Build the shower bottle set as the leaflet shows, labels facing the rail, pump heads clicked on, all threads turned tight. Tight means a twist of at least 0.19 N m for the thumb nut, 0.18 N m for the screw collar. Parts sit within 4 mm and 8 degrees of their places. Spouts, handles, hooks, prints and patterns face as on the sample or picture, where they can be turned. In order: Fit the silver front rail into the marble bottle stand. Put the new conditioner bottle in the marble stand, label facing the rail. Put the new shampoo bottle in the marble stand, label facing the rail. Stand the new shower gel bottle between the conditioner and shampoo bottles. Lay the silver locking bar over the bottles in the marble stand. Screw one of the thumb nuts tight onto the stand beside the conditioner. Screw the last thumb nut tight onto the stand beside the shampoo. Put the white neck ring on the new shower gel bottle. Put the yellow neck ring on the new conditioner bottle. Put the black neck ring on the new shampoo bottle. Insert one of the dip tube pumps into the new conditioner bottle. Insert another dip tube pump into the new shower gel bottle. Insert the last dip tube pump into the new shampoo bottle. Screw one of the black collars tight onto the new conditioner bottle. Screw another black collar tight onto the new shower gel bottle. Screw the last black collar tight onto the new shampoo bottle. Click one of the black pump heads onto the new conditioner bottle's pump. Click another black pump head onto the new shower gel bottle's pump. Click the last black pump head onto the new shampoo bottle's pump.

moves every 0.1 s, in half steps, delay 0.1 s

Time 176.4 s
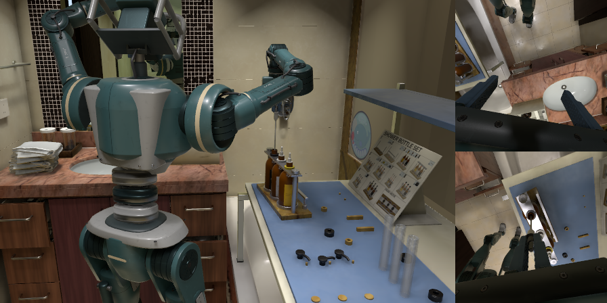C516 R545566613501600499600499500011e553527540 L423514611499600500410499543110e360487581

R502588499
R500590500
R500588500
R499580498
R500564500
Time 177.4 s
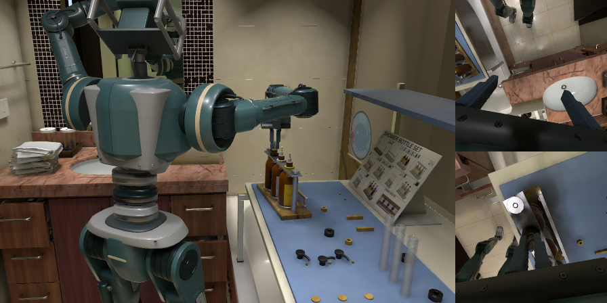C516 R545602613501600499600499500011e557543538 L423514611499600500410499543110e360487581

hold
hold
R500502500500500500534
hold
R500500500
hold
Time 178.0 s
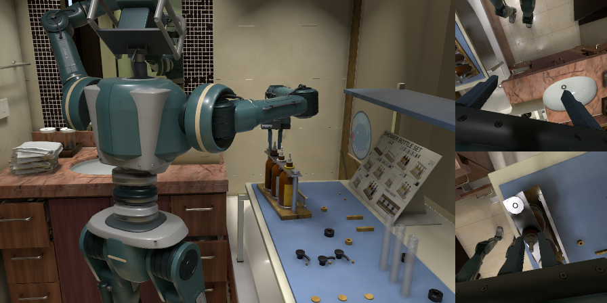C516 R545602613501600499600499500028e558543538 L423514611499600500410499543110e360487581

hold
hold
R500492500
R500474500
R501456497500496500500
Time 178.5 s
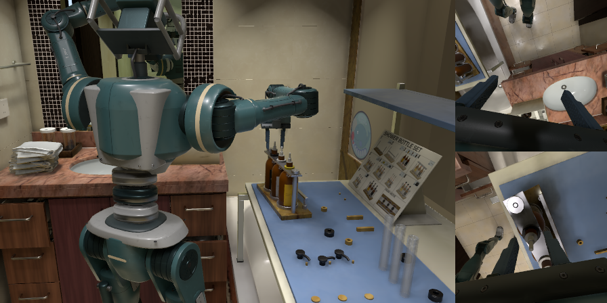C516 R545600613501600499600499500045e558543538 L423514611499600500410499543110e360487581

R502446495500490500500
R507446486500486500500
R513452472500480500500e514472474
R519462456500474500500
R527470435500468500500
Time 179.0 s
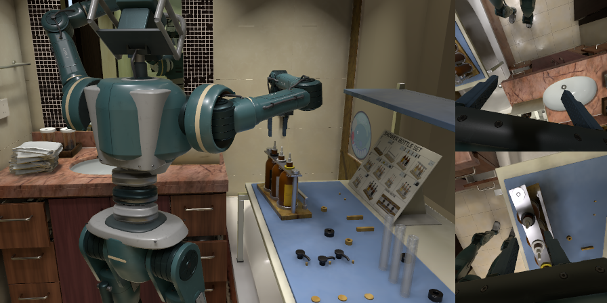C516 R547587608501600500599499514045e559537535 L423514611499600500410499543110e360487581

R534480420498464501500
R540494411498458501500
R541508408500454500500
R541518408500454500500
R539526413498454501500
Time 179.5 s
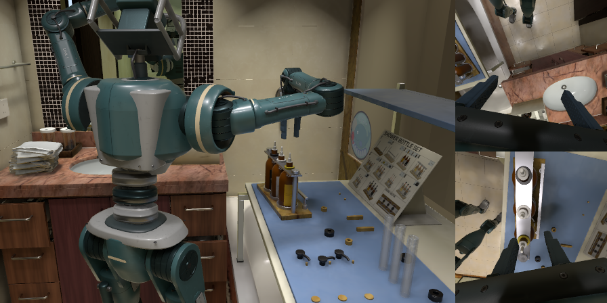C516 R557585585501600500587499550045e569537513 L423514611499600500410500543110e360487581

R536534420498452501500
R533540428500452500500
R532546430500452500500
R532552435498452501500
R530560436498452501500
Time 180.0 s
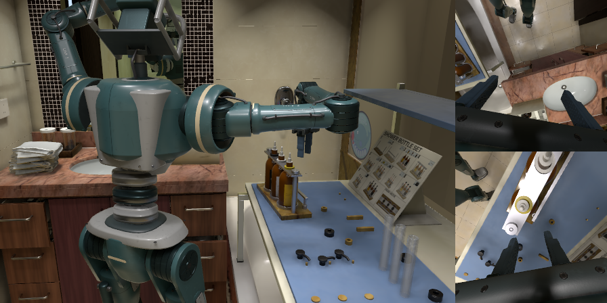C516 R566595563501600500555499583045e572543489 L423514611499600500410500543110e360487581

R529564438500454500500
R528572436500454500500
R528576436500458500500
R528580436500462500500
R527578439500468500500
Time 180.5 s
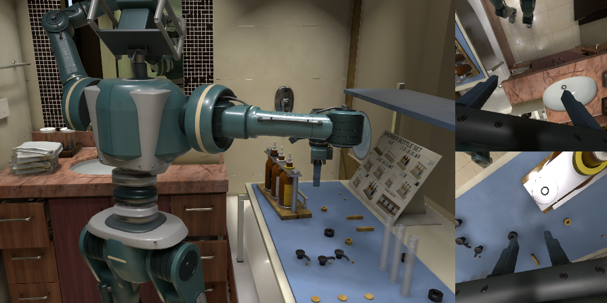C516 R573615545500600500516500599045e569548472 L423514611499600500410500543110e360487581

R527578439498472501500
R526578442500476500500
R522570448500482500500
R517558457500488500500
R511544471500494500500
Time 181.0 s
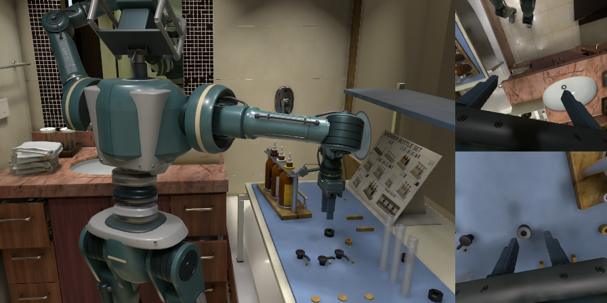C516 R579636529499600500493500600045e565549462 L423514611499600500410499543110e360487581

R506528484500496500500
R502512495
hold
hold
R501508502
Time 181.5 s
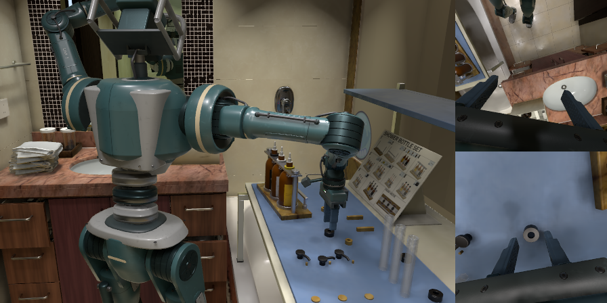C516 R580641526499600500490500600045e565549462 L423514611499600500410499543110e360487581

R501520502499502498500
R500524500
R500524500500500500500
R500520500
R500514500
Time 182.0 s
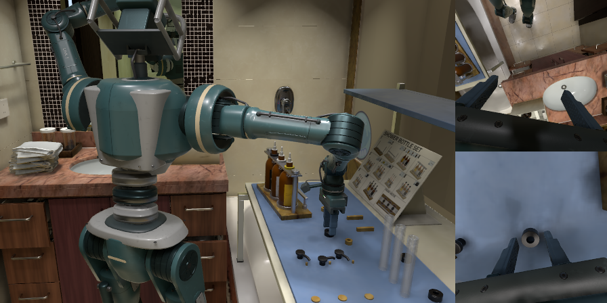C516 R581646526500600500491500600045e566550464 L423514611499600500410499543110e360487581

hold
hold
hold
R500500500500500500477
hold
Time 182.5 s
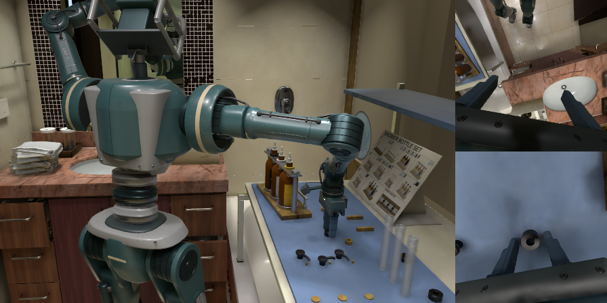C516 R581647526500600500491500600044e566551465 L423514611499600500410499543110e360487581

hold
hold
hold
hold
R500490500
R500470500500498500500
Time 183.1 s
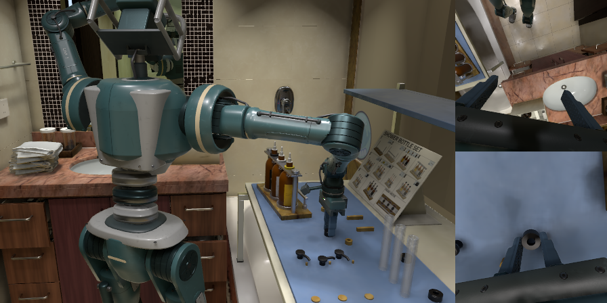C516 R581647526500600500491500600030e566551465 L423514611499600500410499543110e360487581

R497444503500492500500
R492422510500484500500
R483410521500476500500
R473408532500468500500
R468414541500462500500
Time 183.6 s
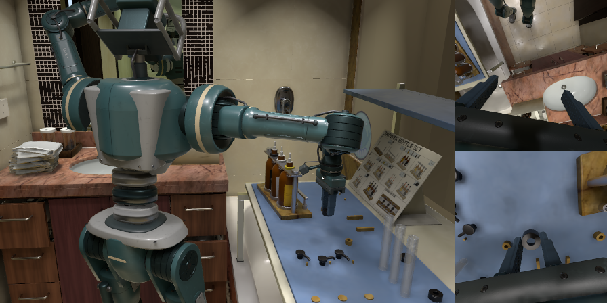C516 R578628530500600500476500597030e564548460 L423514611499600500410499543110e360487581

R466422546500456500500
R470430545498452501500
R475430542498450501500
R479432541501452502500
R481432544501452502500e512486541 Le500498500
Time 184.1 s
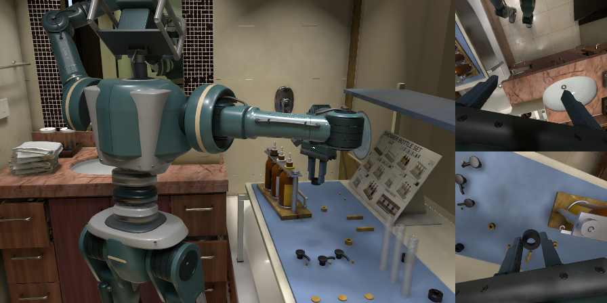C516 R570607542500600500437500578030e567548466 L423514611499600500410499543110e360487581

R477434550500452500500
R472436559499452498500
R462448566500452500500
R456458576500450500500
R454470576500454500500
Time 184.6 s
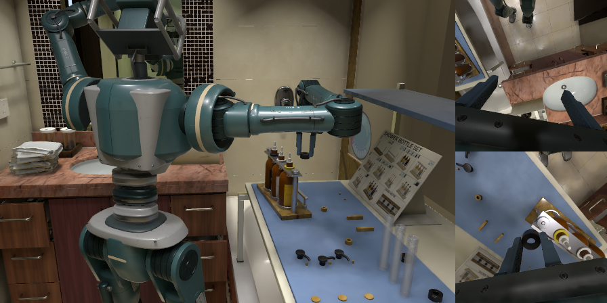C516 R563590558500600500409500541030e571544481 L423514611499600500410499543110e360487581

R455486569500458500500
R466500551502466499500
R480506529503476501500
R492508512501486502500
hold
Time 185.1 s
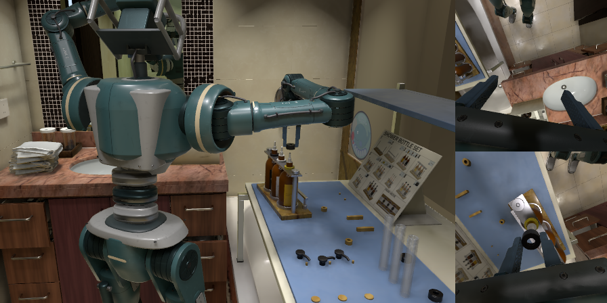C516 R554588572500600500400500509030e571541499 L423514611499600500410499543110e360487581

hold
hold
R500510500
R500522500
R500528500
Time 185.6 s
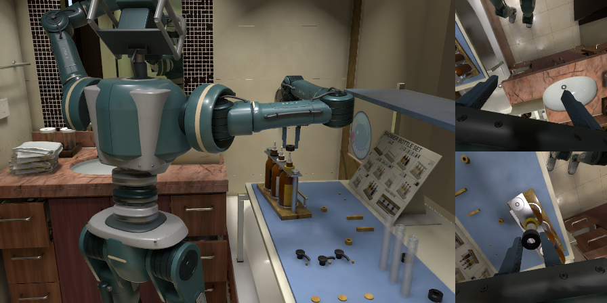C516 R554590573500600500400500509030e571542499 L423514611499600500410499543110e360487581

R500530500
R500530500
R500528500
R500522500
R500514500
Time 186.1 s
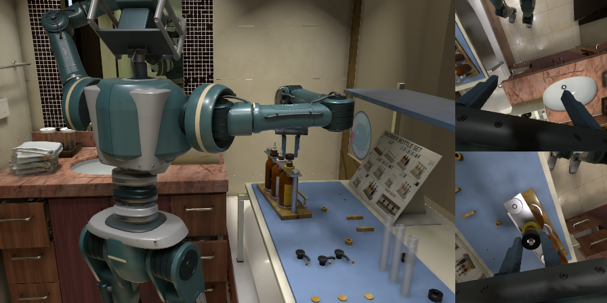C516 R554598573500600500400500509030e572544499 L423514611499600500410499543110e360487581

R500506500
hold
hold
R500502500
R500504500
R500508500
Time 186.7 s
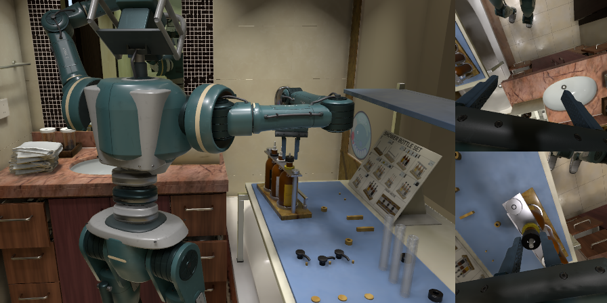C516 R554600573500600500400500509030e572545499 L423514611499600500410499543110e360487581

R500510500
R500510500
R500510500
hold
hold
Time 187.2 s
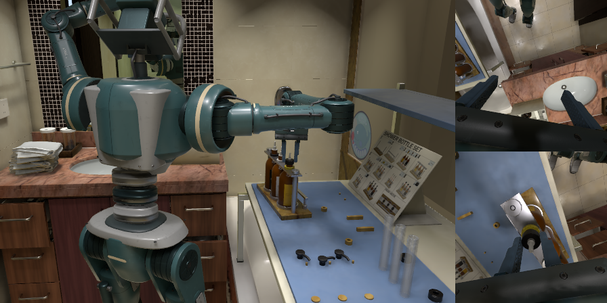C516 R554602573500600500400500509030e572546499 L423514611499600500410499543110e360487581

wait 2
R500508500498514501500
R500514500498534501500e499496503
R500514500500562500500
R502514499500588500500
R502514499501598502500
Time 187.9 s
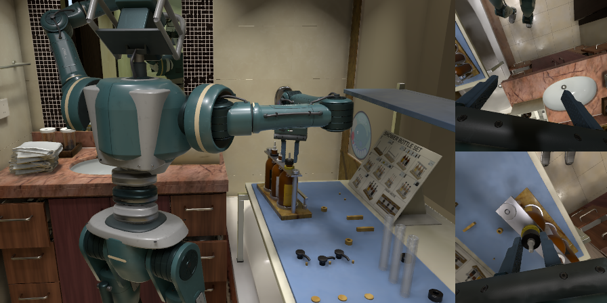C516 R554602573500600500406500534030e572545499 L423514611499600500410500543110e360487581

R502514499501602502500
R500514500500602500500
R500514500501602502500e499498498
R500514500501602502500
R500514500501602502500
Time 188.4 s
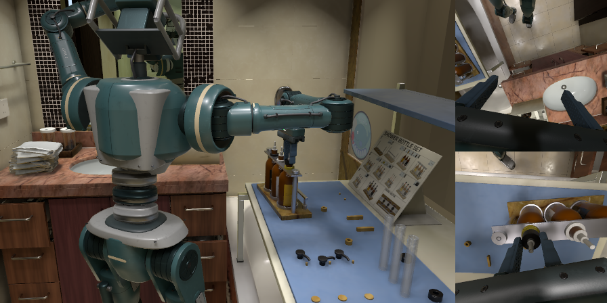C516 R554602573500600500473500596030e572545499 L423514611499600500410500543110e360487581

R500514500501602502500
R500514500501602502500
R500514500500602500500
R502514499502604499500e499498498
R502514499502602499500
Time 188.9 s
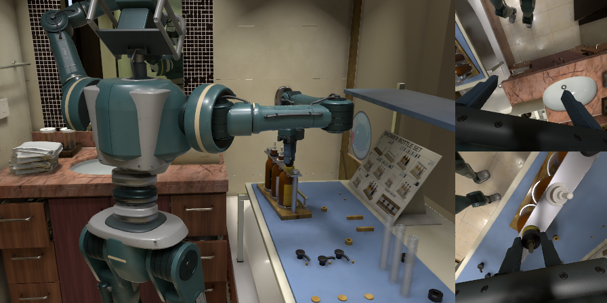C516 R554602573500600500564500577030e572546499 L423514611499600500410500543110e360487581

R503514501500602500500
R503514501500602500500
R502514499500602500500
R502514499499602498500
R502514499499602498500e500498500
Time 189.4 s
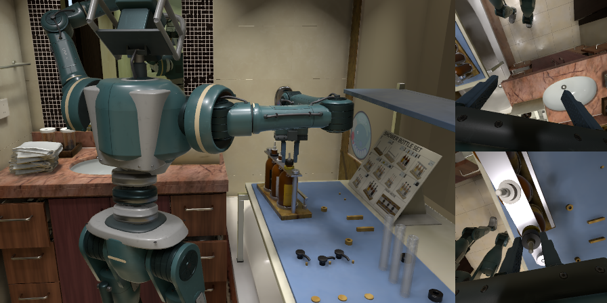C516 R554602573500600500600500492030e572545499 L423514611499600500410500543110e360487581

R502514499500604500500e500498500
R502514499500602500500e500502500
R502514499498602501500e500502500
R502516499498602501500
R502514499498602501500
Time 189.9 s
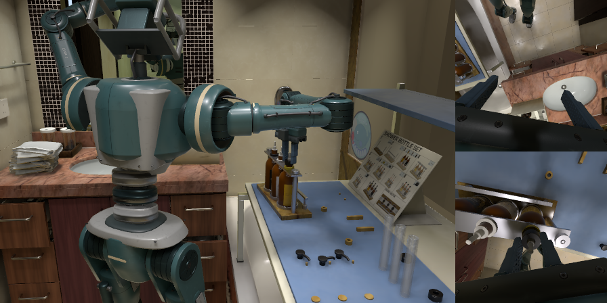C516 R554603573501600500550500414030e572545499 L423514611499600500410500543110e360487581

R502514499498602501500
R502516499498602501500
R501516497500604500500
R501516497500604500500e499498503
R502514499498598501500
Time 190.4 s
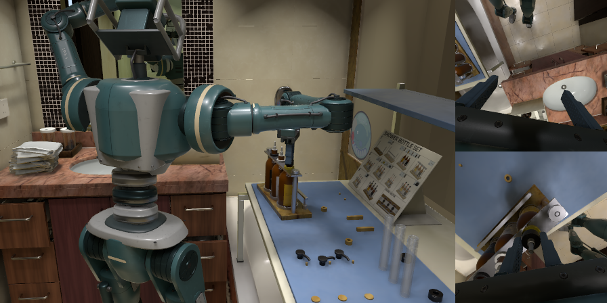C516 R554603573500600500458500409030e572546499 L423514611499600500410500543110e360487581

R502508499498574501500
R502502499500546500500
R502502499500524500500
R500502500
hold
